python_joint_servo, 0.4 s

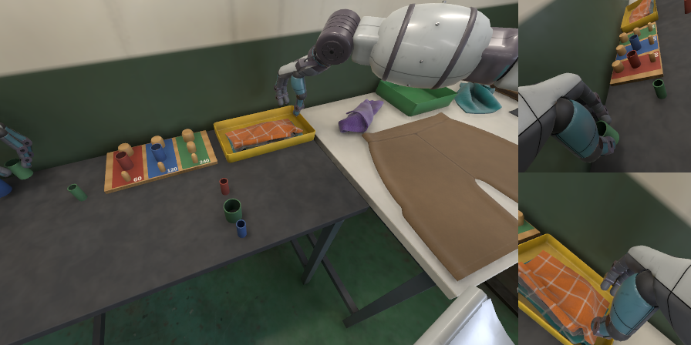R joints 113 79 -85 110 66 -57 37, 718 -461 128, 0 0 -100, 100 0 0, 52, tips 21 22 153, 30 94 154, 6 94 154. L joints 107 42 -72 60 109 -70 -58, 906 298 95, 0 -2 -100, -35 94 -2, 24, tips 22 -35 153, 30 -78 155, 6 -81 154. Torso joints 382. Head -32 49. Camera 219 -41 529, 56 -35 -75, -52 -85 0
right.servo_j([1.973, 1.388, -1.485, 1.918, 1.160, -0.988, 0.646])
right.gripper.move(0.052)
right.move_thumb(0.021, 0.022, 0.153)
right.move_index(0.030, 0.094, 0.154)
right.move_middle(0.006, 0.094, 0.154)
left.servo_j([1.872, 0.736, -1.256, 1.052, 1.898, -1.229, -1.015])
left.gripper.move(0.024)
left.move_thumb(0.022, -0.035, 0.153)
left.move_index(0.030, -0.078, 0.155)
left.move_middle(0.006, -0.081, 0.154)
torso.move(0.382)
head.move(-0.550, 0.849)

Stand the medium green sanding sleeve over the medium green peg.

right.move_middle(0.006, 0.093, 0.154)
left.servo_j([1.900, 0.736, -1.290, 1.207, 1.889, -1.186, -0.887])
left.gripper.move(0.009)
left.move_thumb(0.023, -0.043, 0.151)
left.move_index(0.030, -0.071, 0.153)
left.move_middle(0.006, -0.078, 0.154)
